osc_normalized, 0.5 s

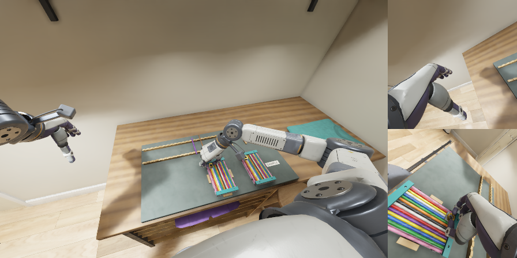R 404 -251 834, -2 -10 -99, 19 98 -11, 7, tips 18 31 107, 18 61 108, 6 44 64, -10 42 58, -22 41 53. L 545 201 1069, 0 0 -100, -100 0 0, 96, tips 15 12 123, 21 -106 124, 4 -106 125, -13 -107 122, -28 -104 102. Base. Camera 123 -34 1430, 64 -30 -71, -42 -91 0

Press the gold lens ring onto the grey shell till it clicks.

[-0.001, 0.000, -0.060, 0.000, 0.000, 0.000, 1.00, 0.011, 0.129, -0.080, 0.025, -0.111, -0.084, 0.000, 0.000, 0.000, 0.001, 0.004, -0.002, -0.002, 0.006, -0.006, 0.000, 0.000, 0.000, 0.000, 0.000, 0.000, -1.00, 0.000, 0.000, 0.000, 0.000, 0.000, 0.000, 0.000, 0.000, 0.000, 0.000, 0.000, 0.000, 0.000, 0.000, 0.000, 0.000, 0.000, 0.000]
